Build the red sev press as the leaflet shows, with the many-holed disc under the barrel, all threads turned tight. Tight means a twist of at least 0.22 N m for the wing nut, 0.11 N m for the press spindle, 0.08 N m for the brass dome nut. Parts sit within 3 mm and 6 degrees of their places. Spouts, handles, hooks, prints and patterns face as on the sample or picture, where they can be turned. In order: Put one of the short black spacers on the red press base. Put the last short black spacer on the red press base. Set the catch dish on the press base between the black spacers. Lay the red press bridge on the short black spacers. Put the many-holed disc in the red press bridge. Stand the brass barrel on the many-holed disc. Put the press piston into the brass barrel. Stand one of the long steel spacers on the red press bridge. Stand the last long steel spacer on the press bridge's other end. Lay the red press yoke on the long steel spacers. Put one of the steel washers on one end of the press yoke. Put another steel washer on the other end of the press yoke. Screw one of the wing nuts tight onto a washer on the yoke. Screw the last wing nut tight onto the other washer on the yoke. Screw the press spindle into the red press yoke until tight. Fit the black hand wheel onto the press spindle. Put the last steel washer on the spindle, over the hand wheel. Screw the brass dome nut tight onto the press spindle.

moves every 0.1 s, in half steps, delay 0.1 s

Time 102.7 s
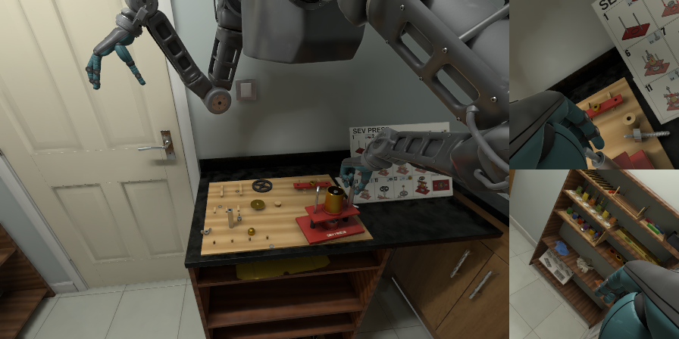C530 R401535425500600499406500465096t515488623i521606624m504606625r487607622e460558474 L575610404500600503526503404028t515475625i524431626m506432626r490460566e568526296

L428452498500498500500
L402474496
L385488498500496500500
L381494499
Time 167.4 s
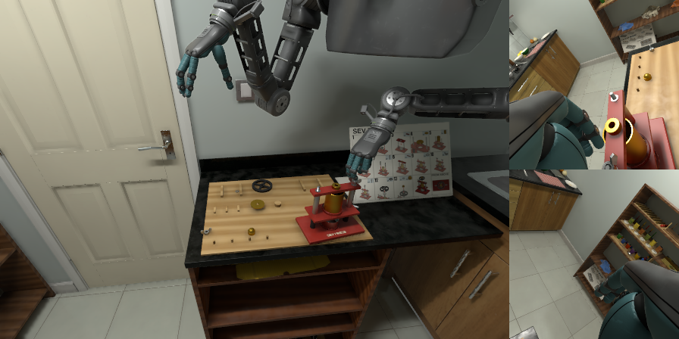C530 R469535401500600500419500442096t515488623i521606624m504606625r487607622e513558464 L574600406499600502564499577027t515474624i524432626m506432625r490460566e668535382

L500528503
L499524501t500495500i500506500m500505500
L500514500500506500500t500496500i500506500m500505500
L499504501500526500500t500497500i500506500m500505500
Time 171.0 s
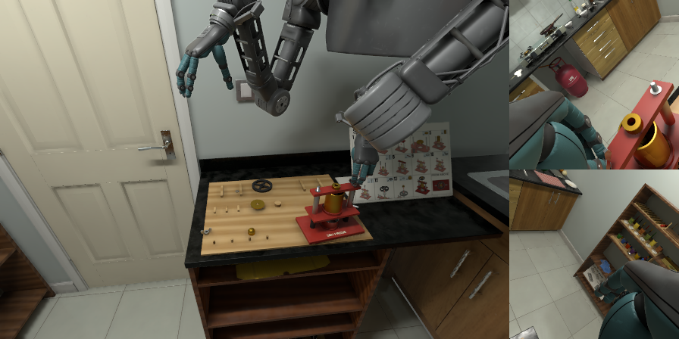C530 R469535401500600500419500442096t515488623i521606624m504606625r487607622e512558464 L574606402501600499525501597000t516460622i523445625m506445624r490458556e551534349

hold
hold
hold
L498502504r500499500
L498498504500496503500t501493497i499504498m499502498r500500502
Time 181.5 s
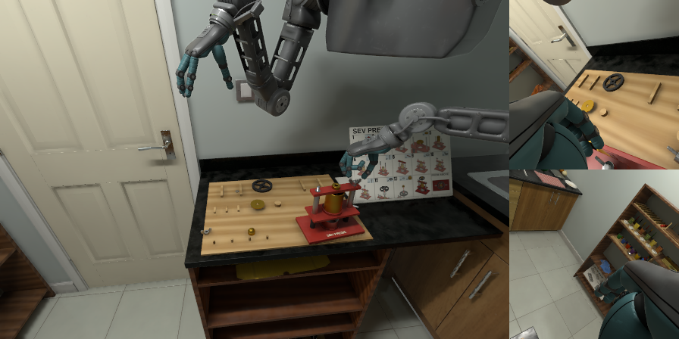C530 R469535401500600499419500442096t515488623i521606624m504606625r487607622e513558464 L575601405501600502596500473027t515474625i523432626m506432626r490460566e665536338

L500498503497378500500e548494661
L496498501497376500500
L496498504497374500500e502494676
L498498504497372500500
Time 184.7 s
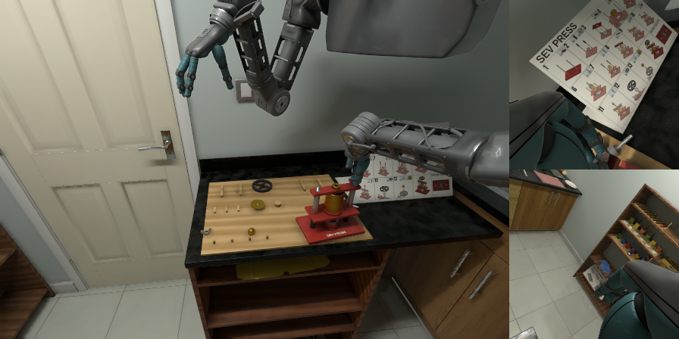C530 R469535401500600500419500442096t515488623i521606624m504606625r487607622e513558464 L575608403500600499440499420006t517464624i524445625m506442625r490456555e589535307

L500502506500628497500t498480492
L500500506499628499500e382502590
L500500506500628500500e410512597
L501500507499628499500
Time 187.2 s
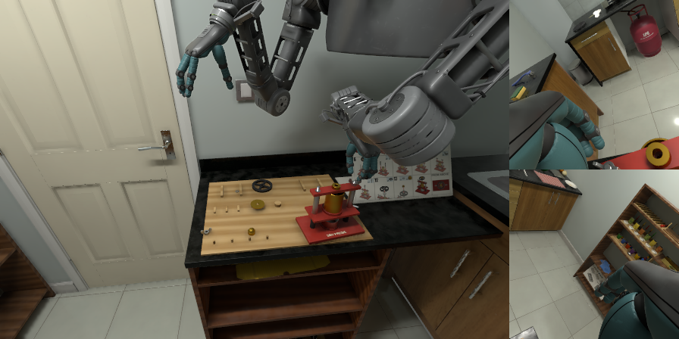C530 R469535401500600499419500442096t515488623i521606624m504606625r487607622e513558464 L574602403500600499436501577026t515474624i524433625m506433625r490460562e561540339

L499500501499380501500
L501500501500380500500
L501500499500378500500r500500501
L499500499500378500500
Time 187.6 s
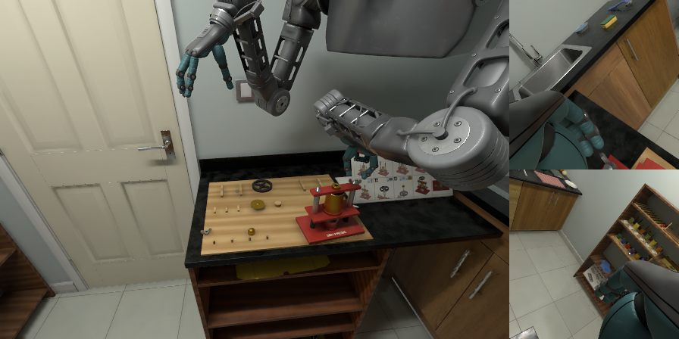C530 R469535401500600499419500442096t515488623i521606624m504606625r487607622e513558464 L574601403500600499400500502027t515474624i524432625m506433625r490460566e577544326

L501500499500380500500
L501500501500380500500
L501500501500380500500
L500502500499380501500
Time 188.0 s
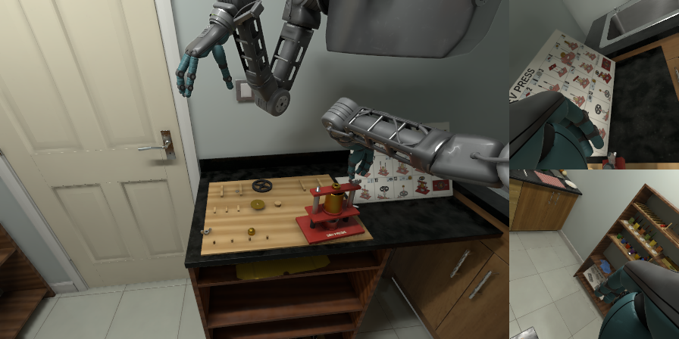C530 R469535401500600499419500442096t515488623i521606624m504606625r487607622e513558464 L574601404501600499433500426027t515474624i524432625m506433625r490460566e601545314

L500502500499378501500
L501500501500378500500
L501500501501380501500
L501500501500386503500
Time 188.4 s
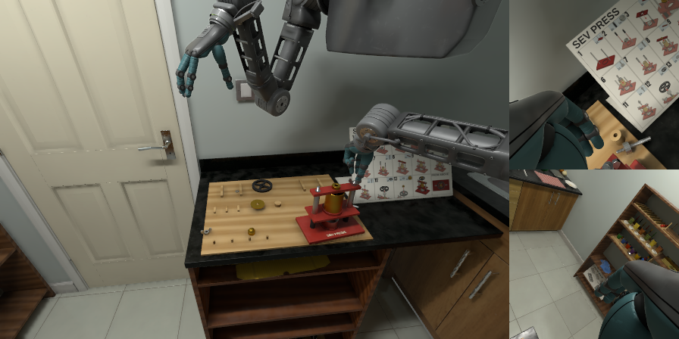C530 R469535401500600499419500442096t515488623i521606624m504606625r487607622e513558464 L574602404502600500511500401027t515474624i524432625m506433625r490460566e629540311

L503498503500392503500
L501498504499396501500
L500500503499398501500
L498500504499396501500
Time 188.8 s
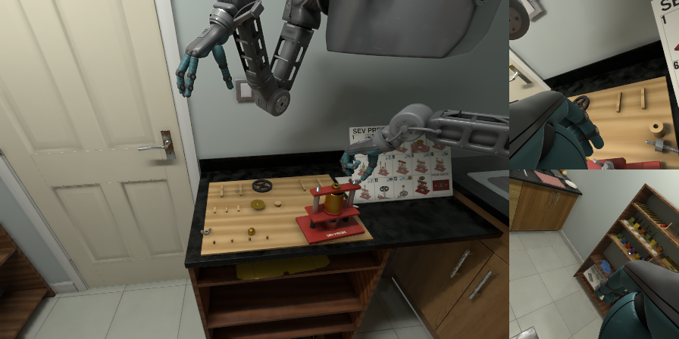C530 R469535401500600499419500442096t515488623i521606624m504606625r487607622e513558464 L575601404502600501575499434027t515474624i524432625m506433625r490460566e653537323

L500498503497392503500
L500500503497388503500
L500500503499384501500e569482669
L500500503497380500500
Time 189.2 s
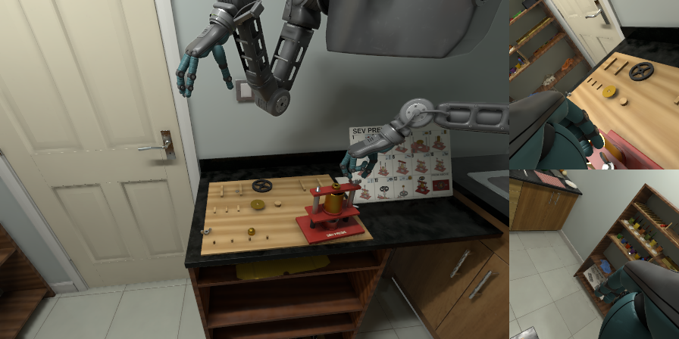C530 R469535401500600499419500442096t515488623i521606624m504606625r487607622e513558464 L574601405500600502600500504027t515474624i524432625m506433625r490460566e671534351

L497498503497376500500e516484679
L498498504497376500500e484498659
L497498503497376500500e455518629
L497500503497382500500e434538594
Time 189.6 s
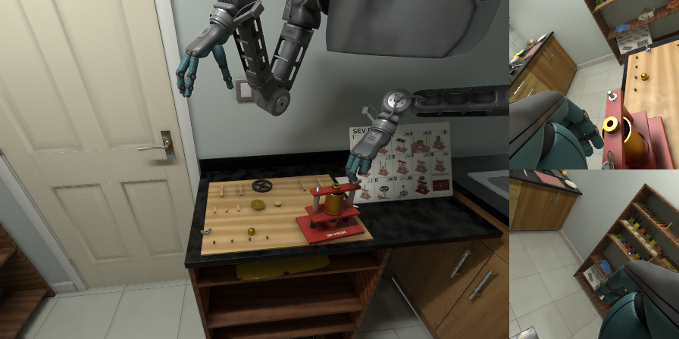C530 R469535401500600500419500442096t515488623i521606624m504606625r487607622e513558464 L574601406499600502563499578027t515474624i524432625m506433625r490460566e670534382

L493508504497402500500e429546559
L494520503499430499500t500496500i500505500m500504500e441534542
L497526503499462499500
L500526503t500496500i500505500m500504500
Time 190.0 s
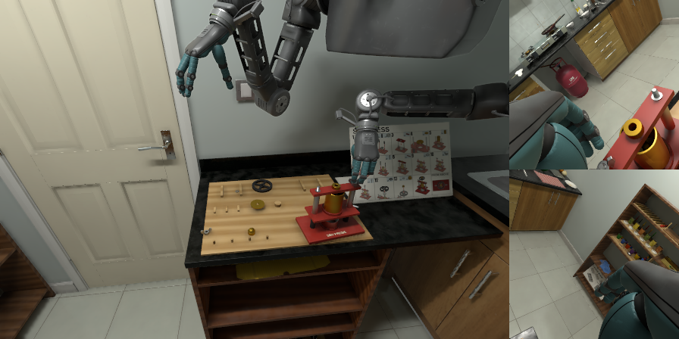C530 R469535401500600500419500442096t515488623i521606624m504606625r487607622e513558464 L573605406498600501516499599021t515471624i524436625m506436625r490460566e659540391

L499516501500504500500t500497500i500505500m500504500
L499506501500522500500t500497500i500505500m500504500
L500500500500556500500t500497500i500505500m500504500
L500500500500590500500t500497500i500504500m500499500
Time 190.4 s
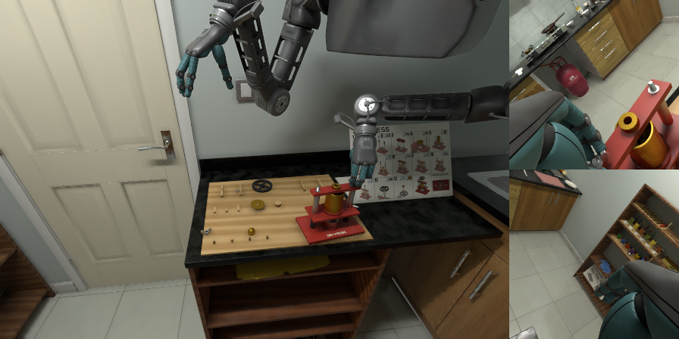C530 R469535401500600500419500442096t515488623i521606624m504606625r487607622e513558464 L573607406499600501532500595012t515468624i524442625m506439625r490460566e661541386

L500500500500614500500t500496500m500499500e532506356
L499500501500622500500t500493498i499504498m500504499
L500500500501624501500t501480493i498511496m499511496r500500497
L500500500503624500500t503468485i497517492m499516492e483490338
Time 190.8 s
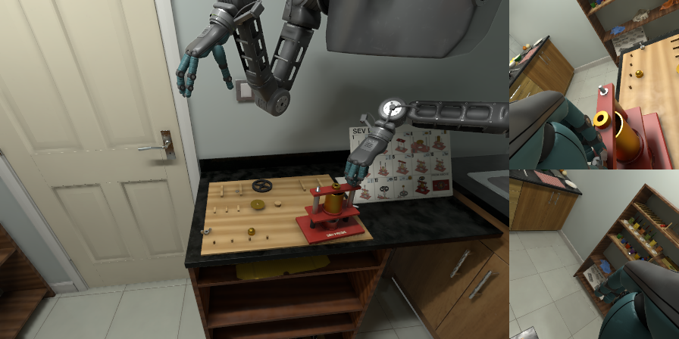C530 R469535401500600500419500442096t515488623i521606624m504606625r487607622e513558464 L574607406500600501591500541009t516467624i524443625m506441625r490460565e665541356

L500500500501626499500t504466483i497518492m499515492r500500497
L499502499500624500500t503467484i496518492m499516492r500500497e437490349
L499504499501614501500i496515494r500500497
L497504497501606501500t503472486i496514494r500500497
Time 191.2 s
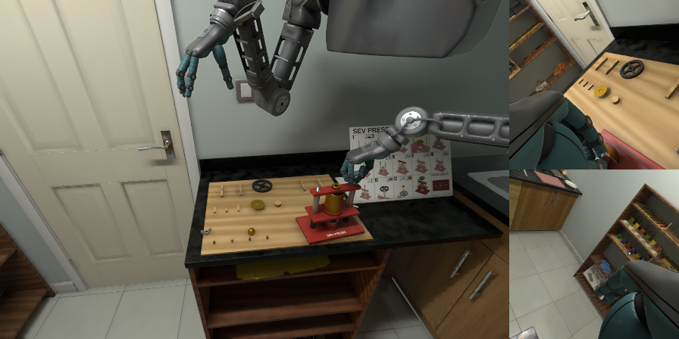C530 R469535401500600500419500442096t515488623i521606624m504606625r487607622e513558464 L575607405501600500591500459001t517460622i524447624m507442625r490460561e654539327

L497506497500602500500r500499497
L496508498500600500500e377496411
L496510498501600499500
L497512500501604499500r500499498
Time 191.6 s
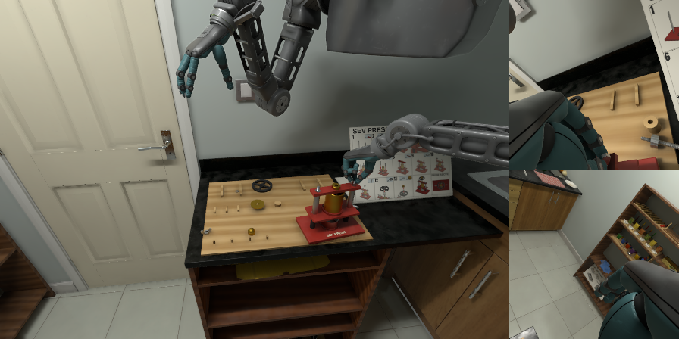C530 R469535401500600500419500442096t515488623i521606624m504606625r487607622e513558464 L575607404501600500544500410000t517460622i524448624m508442625r490459558e631538309

L496514501501610499500
L496516501500616500500
L497516503500622500500r500499499
L497516503501626499500
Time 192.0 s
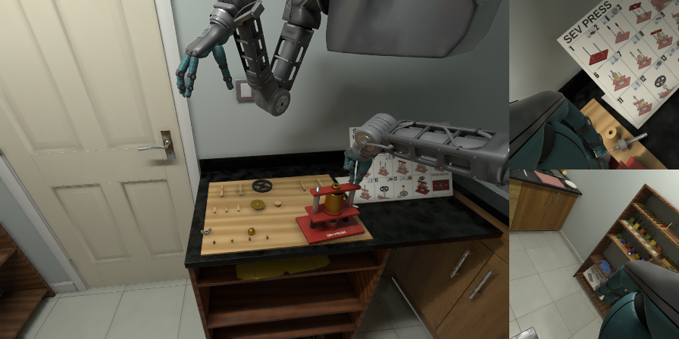C530 R469535401500600500419500442096t515488623i521606624m504606625r487607622e513558464 L575607403500600499468499405001t520461623i524446625m507443625r490458556e599535304

L499516501501628499500
L500516503501628499500
L500516500500626497500e386508586
L500514500500606497500e431520578
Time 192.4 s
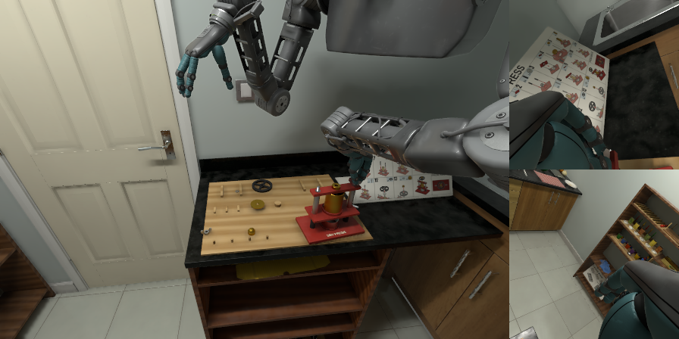C530 R469535401500600500419500442096t515488623i521606624m504606625r487607622e513558464 L574607403500600499407500464001t525461622i524443626m507446624r490457556e572535317

L499514499499578499500e460518560
L497514494500544500500
L496514496t493472486i497520491m499505497
hold
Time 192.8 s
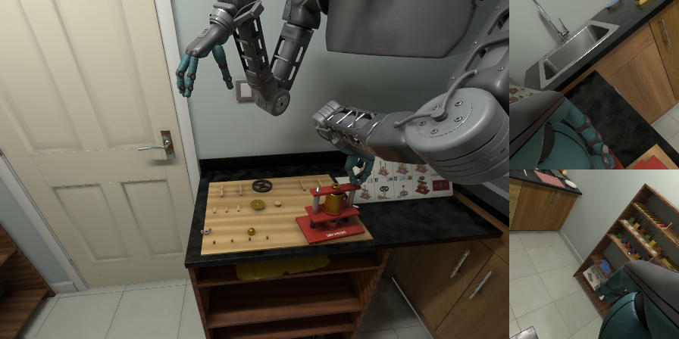C530 R469535401500600500419500442096t515488623i521606624m504606625r487607622e513558464 L575607404500600500400500499000t527460622i525442626m506455619r490457556e566536324

L499514496497502500500
Li492518492
Lt495473487i491517493
L499512496t497487495i495508497m500502499
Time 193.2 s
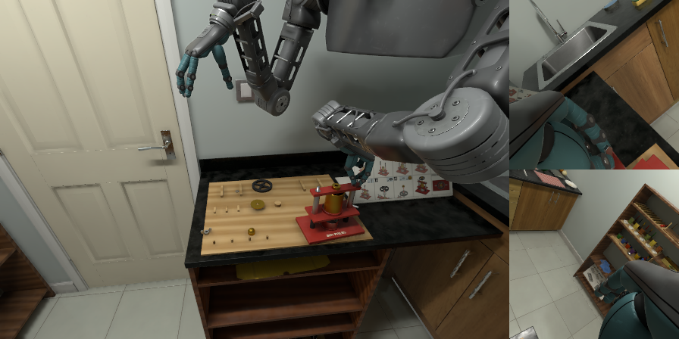C530 R469535401500600500419500442096t515488623i521606624m504606625r487607622e513558464 L574607404500600499400500500000t526460622i528443626m506452620r490457556e566536324

L499508496t501501500i501500500m500501500
L500506497t501503500i503498500m500498500
Lt500505500i503496499m500496500
L499504499t496511501i501489499m500487502r500501503
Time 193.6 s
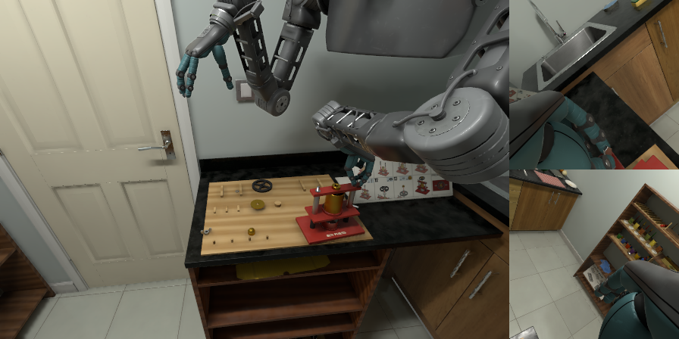C530 R469535401500600500419500442096t515488623i521606624m504606625r487607622e513558464 L575608403500600499400500500002t527463622i530441626m506450620r490457556e566536324

Lt491513502i497490499m501485504r500502506
Lt489512502i495494500m501482506r500503507
Lt492503501i496500500m500492503r500501506
L499492501i497502500m500498501r500500504
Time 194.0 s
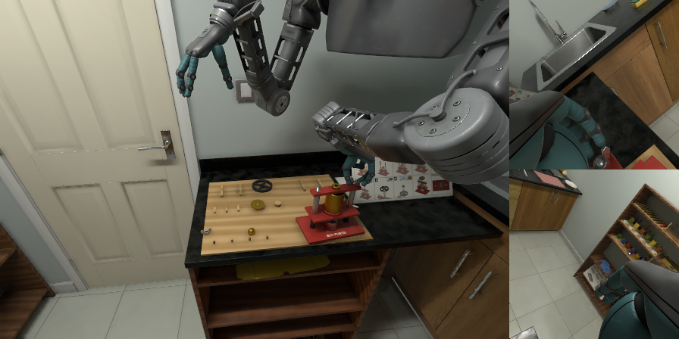C530 R469535401500600500419500442096t515488623i521606624m504606625r487607622e513558464 L574608403501600498400501500028t516476624i526432625m506433625r490460563e566536324

L499478501t499497500
L499466501
L500464500r500500501
L500470500
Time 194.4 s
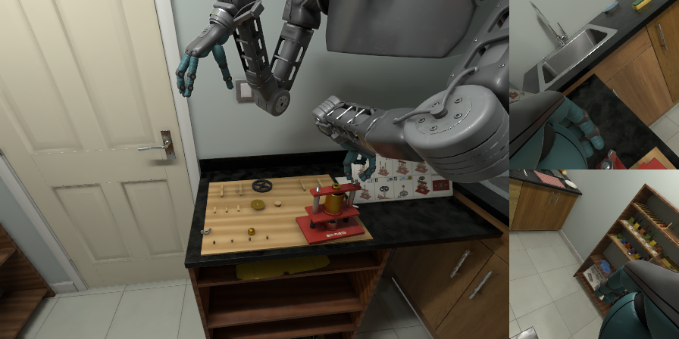C530 R469535401500600500419500442096t515488623i521606624m504606625r487607622e513558464 L574602403500600498400500500024t515473624i524433625m506433625r490459565e565535323

hold
hold
hold
hold
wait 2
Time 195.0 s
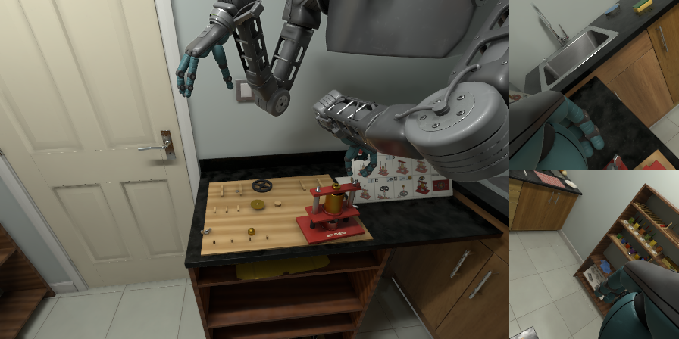C530 R469535401500600500419500442096t515488623i521606624m504606625r487607622e513558464 L574600403501600498400501500024t515473624i524433625m506433625r490459566e565534323

hold
L499502501
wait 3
B501499499
B506496496
B515491490
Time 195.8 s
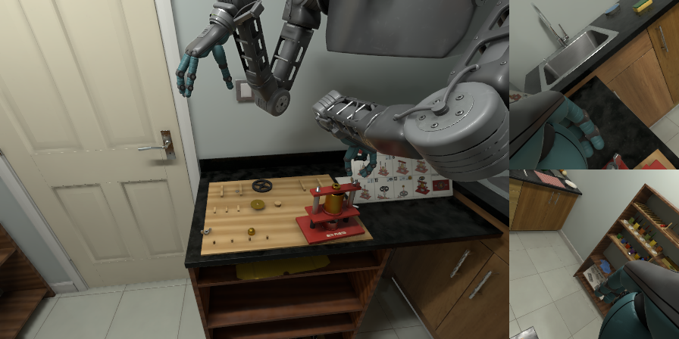C530 R469535401500600500418500442096t515488623i521606624m504606625r487607622e512558464 L574601404501600498400501500024t515473624i524433625m506433625r490459566e563535323

B527485483
L496500498 B538479477
B547474471
B554472466
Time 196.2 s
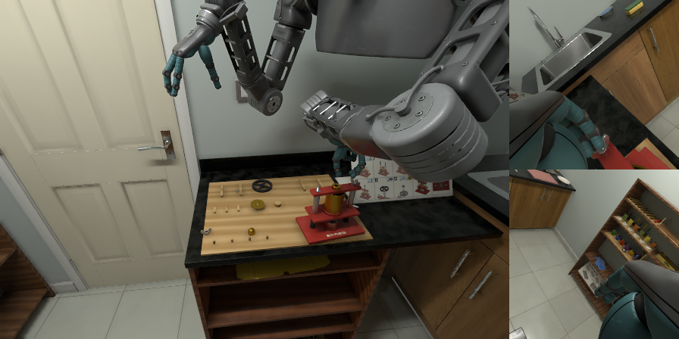C530 R455535406500600499416500446096t515488623i521606624m504606625r487607622e499558467 L560601402500600498400500505024t515473624i524433625m506433625r490459566e542534323

B560471463
B562471462
B562473463
B559477465
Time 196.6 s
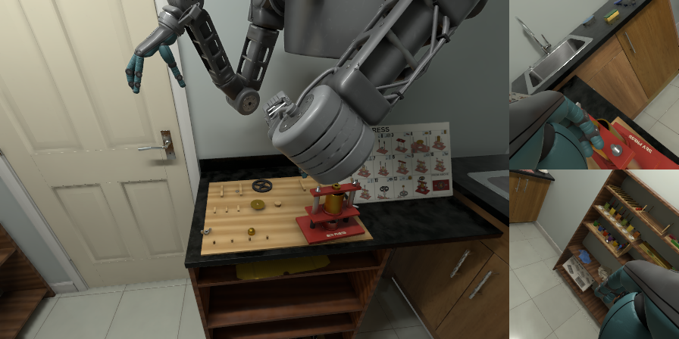C530 R427535415500600499410500455096t515488623i521606624m504606625r487607622e477558471 L531601401500600498401500515024t515473624i524433625m506433625r490459566e505534323

B554480468
B546484473
B536489479
B524493486
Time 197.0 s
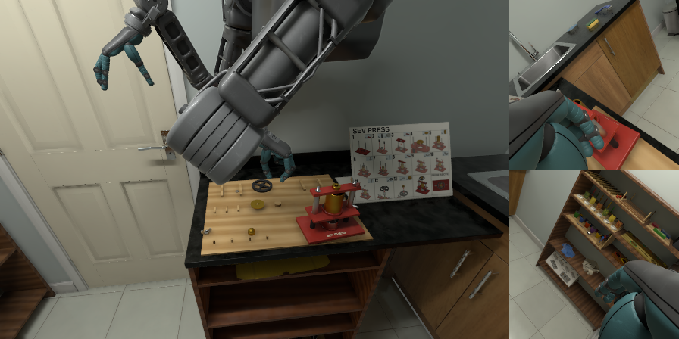C530 R405535423500600499407500463096t515488623i521606624m504606625r487607622e461558473 L507601400500600498403500524024t515473624i524433625m506434625r490459566e477534324

B511496493
hold
hold
hold
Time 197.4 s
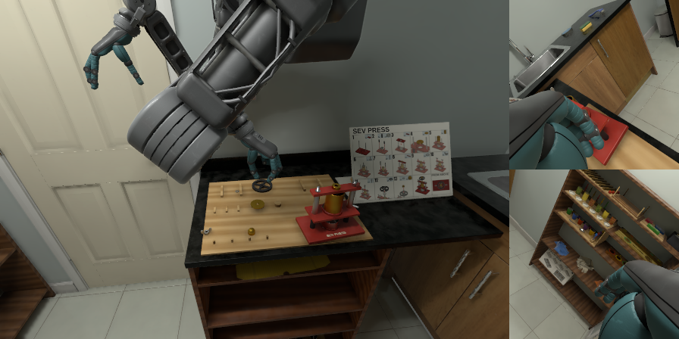C530 R401535425500600499406500465096t515488623i521606624m504606625r487607622e459558474 L503601399500600498403501526024t515473624i524433625m506434625r490459566e473534324

hold
hold
hold
L492508500500488500500t500502500i500498500m500498500
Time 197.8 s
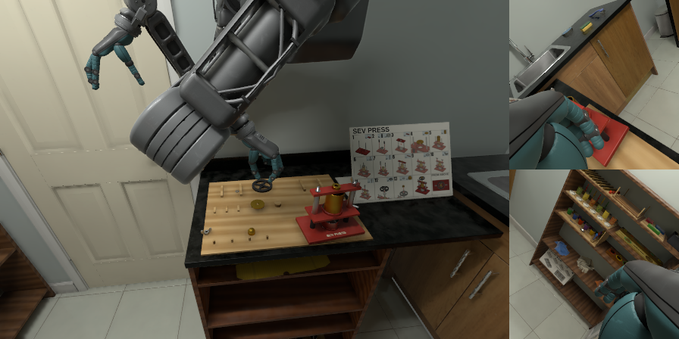C530 R401535424500600499406500465096t515488623i521606624m504606625r487607622e459558474 L503601399500600498403501526024t515473624i524433625m506434625r490459566e473534324

L479516497500474500500
L462532494500452500500
L448542493500432500500
L438550491500420500500
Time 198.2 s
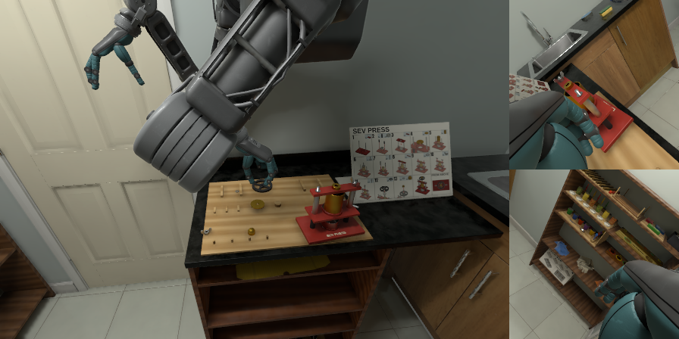C530 R401535424500600499406500465096t515488623i521606624m504606625r487607622e459558474 L496606399500600498400500495028t515475624i524431625m506432625r490459566e478535317

L437552492501418501500
L437552492501418501500
L437552492501416501500
L437552492499416501500
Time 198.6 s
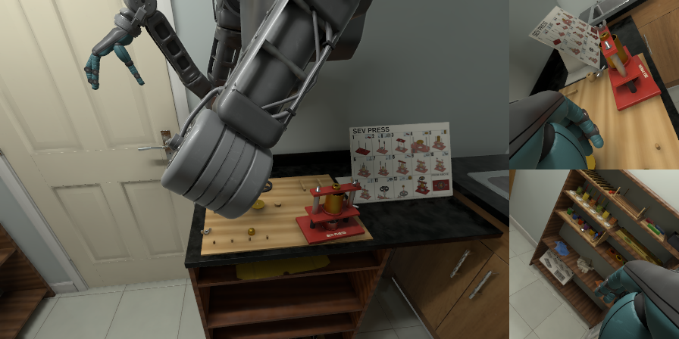C530 R401535424500600499406500465096t515488623i521606624m504606625r487607622e459558474 L483617397501600499419500441028t515475624i524431625m506432625r490459566e489538308

L437552492499416501500e547510477
L435552494501418501500
L434552492501416501500
L437552492500416503500
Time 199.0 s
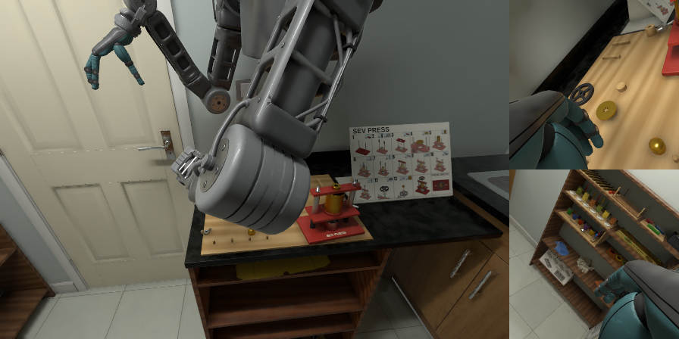C530 R401535424500600499406500465096t515488623i521606624m504606625r487607622e459558474 L470628395501600499466499406028t515475624i524431625m506432625r490459566e499541305

L438552494500418503500
L438550494500420503500
L442548496501422501500
L455536498501440501500
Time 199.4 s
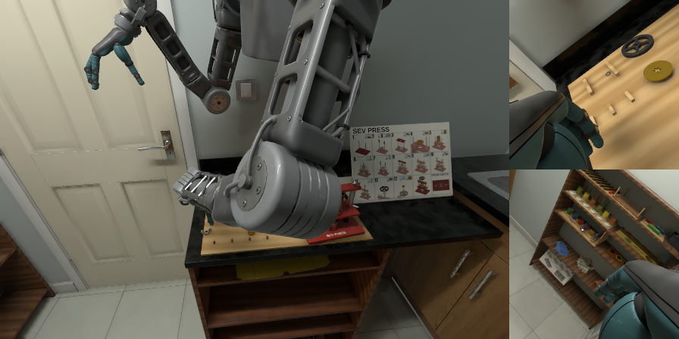C530 R401535424500600499406500465096t515488623i521606624m504606625r487607622e459558474 L457638394501600499521499402028t515475624i524431625m506432625r490459566e508546308

L470524500501460501500
L483510502500480503500
L494504503
hold
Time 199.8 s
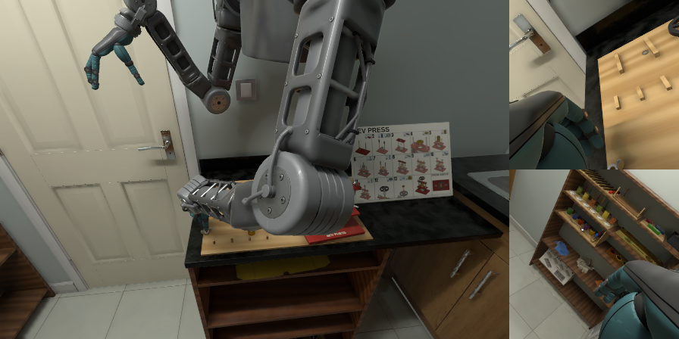C530 R401535424500600499406500465096t515488623i521606624m504606625r487607622e459558474 L454641394500600500539500408028t515475624i524431625m506432625r490459566e512549311

hold
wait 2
L503498500
hold
hold
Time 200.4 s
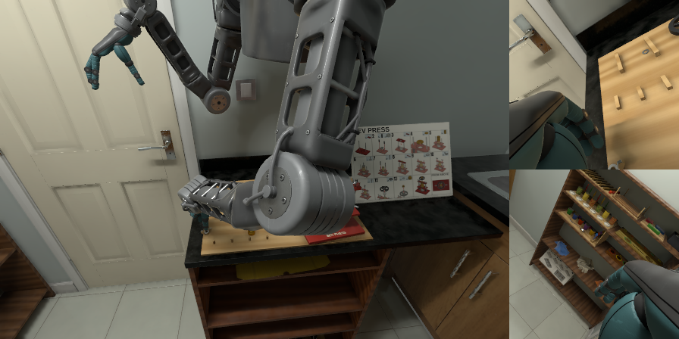C530 R401535424500600499406500465096t515488623i521606624m504606625r487607622e459558474 L454641394500600500539500408028t515475624i524431625m506432625r490459566e512549311

hold
L501510501
L501522501
L501536501
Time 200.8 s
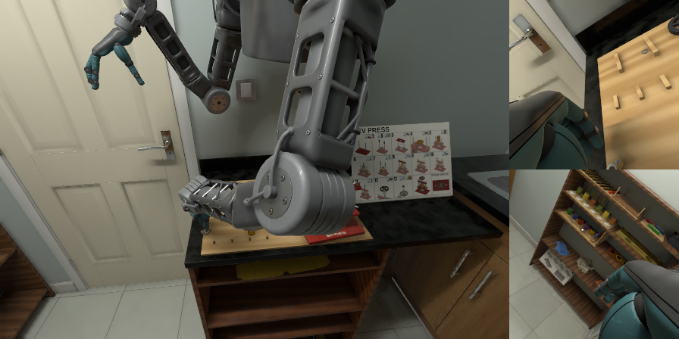C530 R401535424500600499406500465096t515488623i521606624m504606625r487607622e459558474 L454643394500600499539500408028t515475624i524431625m506432625r490459566e512550312

L500542500
L500534500
L500520500t500495500i500503500m500504500
L500510500
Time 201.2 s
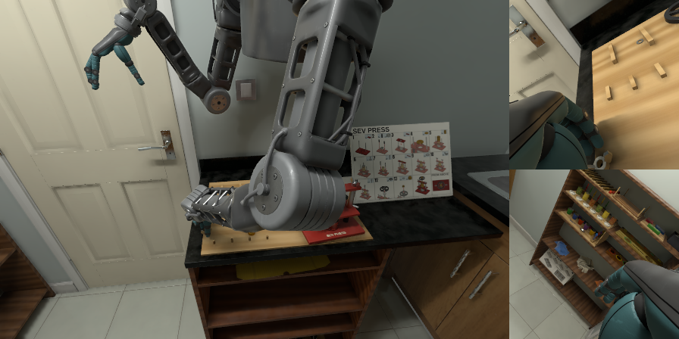C530 R401535424500600500406500465096t515488623i521606624m504606625r487607622e459558474 L454649394500600499539500408026t515474624i524432625m506432625r490459566e510551315

Lt500495500m500504500
Lt500496500i500503500m500504500
L500500500t500497500m500504500
Lt500496500i500503500m500504500
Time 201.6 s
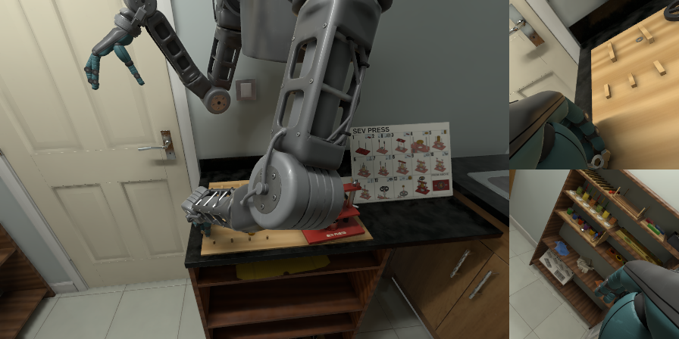C530 R401535424500600499406500465096t515488623i521606624m504606625r487607622e459558474 L454650394499600499539500408016t515468624i524436625m506438625r490459566e510551315

Lt500496500i500503500m500504500
Lt500496500i500503500m500504500
Lt499501500i500503501m500499500
Li500503501
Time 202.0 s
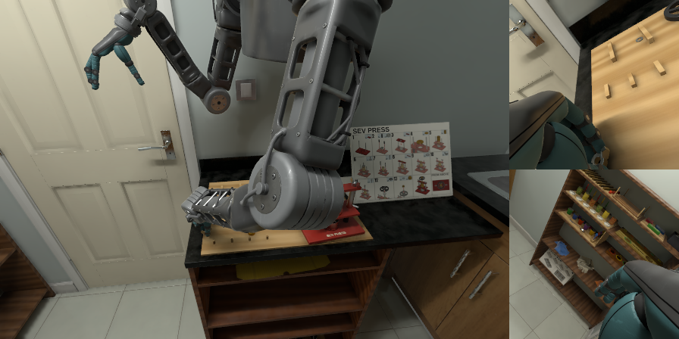C530 R401535424500600499406500465096t515488623i521606624m504606625r487607622e459558474 L454650394499600499539500408012t515467625i524439625m506440626r490459566e510551315

Li500505500
Lt500494499i499502499m500503499
Lt501487497i499503498m500506498r500500497
Lt501488497
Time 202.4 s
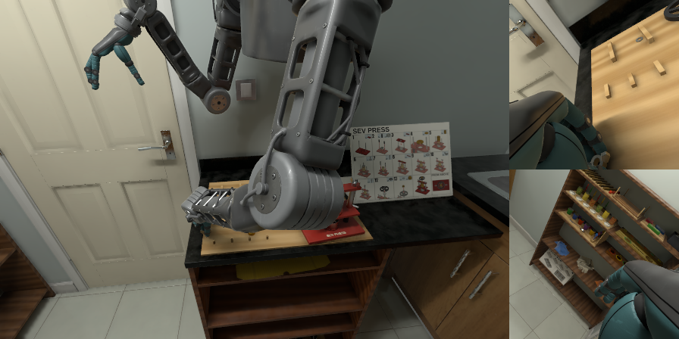C530 R401535424500600499406500465096t515488623i521606624m504606625r487607622e459558474 L454650394499600499539500408010t515465624i524442625m507440625r490459565e510551315

Lt501489497i499504499m499506498r500500497
Lt501489496i499505498m499507497r500500497
hold
Lt501489496r500500497
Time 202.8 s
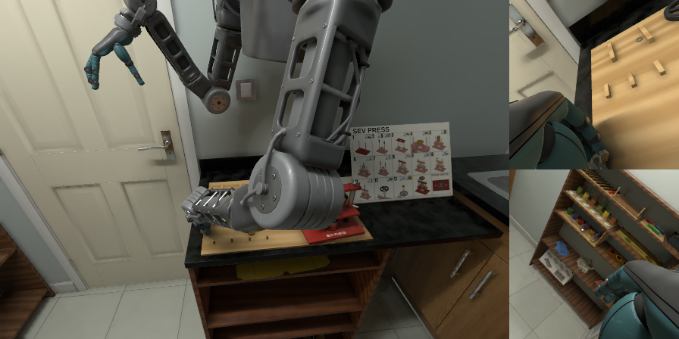C530 R401535424500600499406500465096t515488623i521606624m504606625r487607622e459558474 L454650394499600499539500408008t515464624i523442625m506440625r490459561e510551315

Lt501488496m500507497r500500497
hold
Lm500508497r500499497
L499498499t501487496
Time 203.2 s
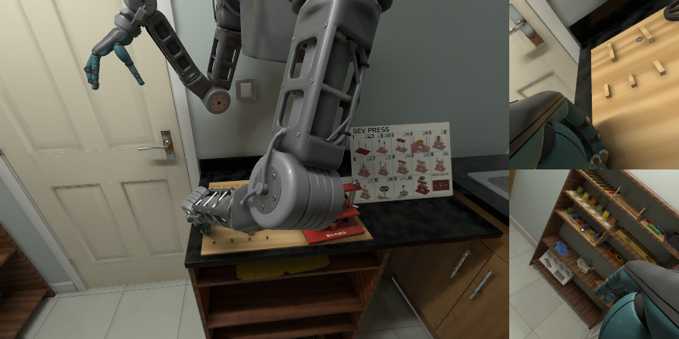C530 R401535424500600499406500465096t515488623i521606624m504606625r487607622e459558474 L454650394499600499539500408008t515464624i523442625m506440625r490459558e510551315

L499488499
L500472497r500499499
L500450500t500486495m499509496
L501438499r500499499
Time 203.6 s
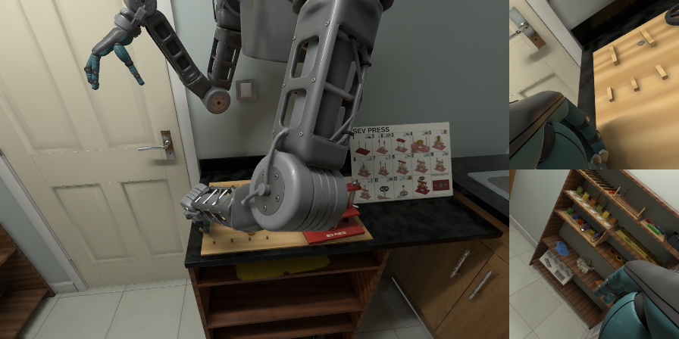C530 R401535424500600499406500465096t515488623i521606624m504606625r487607622e459558474 L454645394500600499539500408008t515464624i524442625m506440625r490458556e511550312

L500444500
L500462500t500486495i499505498
hold
L500496500
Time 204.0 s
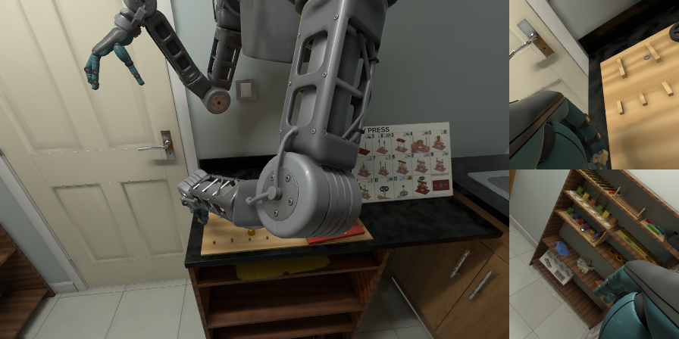C530 R401535424500600499406500465096t515488623i521606624m504606625r487607622e459558474 L454636394500600500539500408008t515464624i523442624m505440625r490457555e513549309

L500500500m500510496
hold
B498501500
B491503500
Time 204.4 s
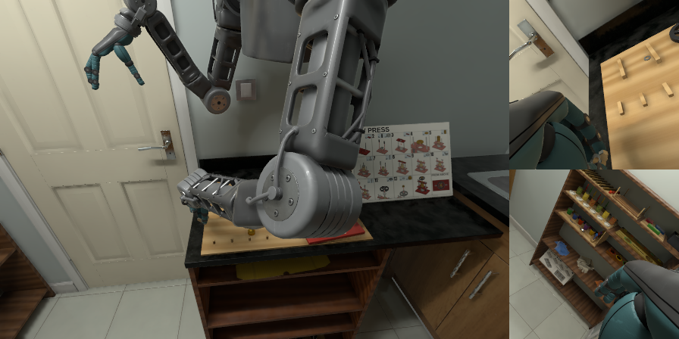C530 R401535424500600499406500465096t515488623i521606624m504606625r487607622e459558474 L454636394500600500539500408008t515464624i523442624m505440625r490457555e513549309

Lt500487496i499504499m500509496 B480506500
Lt500490497i500503500m500508497 B467509500
B456511500
B447514500
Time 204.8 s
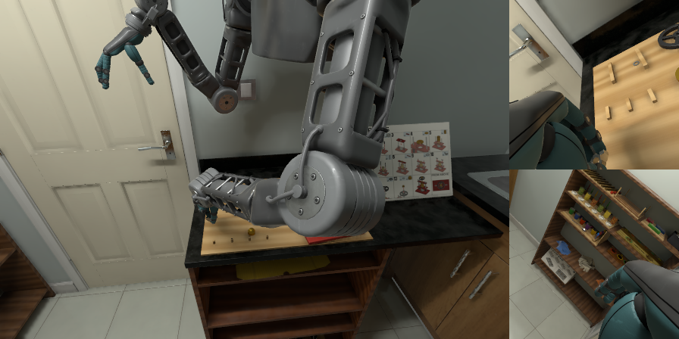C530 R413535426500600499406500465096t515488623i521606624m504606625r487607622e471558475 L466636395500600500539500408008t515464624i524442625m506440625r490457555e525549310

Lm500508496 B440516499
B435518499
B433518500
B433518500
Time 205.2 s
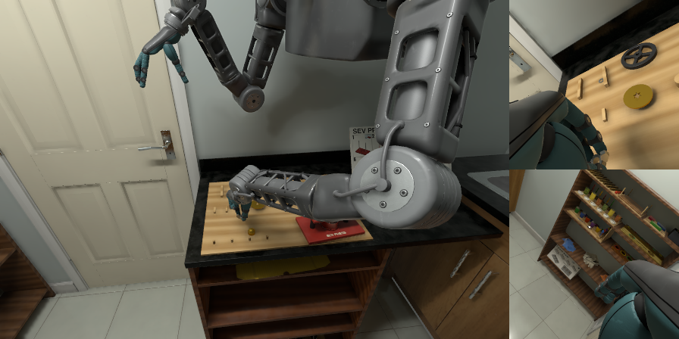C530 R439535428500600499406500465096t515488623i521606624m504606625r487607622e498558478 L493636398500600500539500408008t515465624i524442625m506440625r490457555e551549313

B436517500
B441516499
B449513500
B458511500
